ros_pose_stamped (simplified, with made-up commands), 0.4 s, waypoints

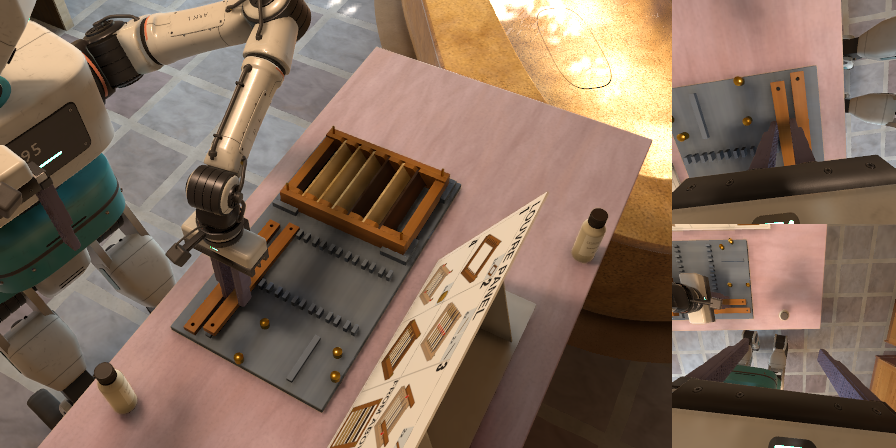R 349 -130 332, 0 0 -100, 0 -100 0, 128. L 409 119 36, 1 -4 -100, -99 -16 0, 22. Base. Camera 957 -227 1023, -41 45 -79, 77 64 -3
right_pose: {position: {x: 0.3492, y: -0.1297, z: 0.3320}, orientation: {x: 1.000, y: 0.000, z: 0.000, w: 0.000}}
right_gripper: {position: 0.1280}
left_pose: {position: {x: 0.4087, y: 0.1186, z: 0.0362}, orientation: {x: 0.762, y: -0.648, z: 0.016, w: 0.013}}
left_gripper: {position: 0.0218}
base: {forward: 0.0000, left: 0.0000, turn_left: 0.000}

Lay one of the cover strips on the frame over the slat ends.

left_pose: {position: {x: 0.4098, y: 0.1248, z: 0.0784}, orientation: {x: 0.768, y: -0.640, z: 0.017, w: 0.013}}
left_gripper: {position: 0.0000}
base: {forward: -0.0001, left: 0.0000, turn_left: 0.000}
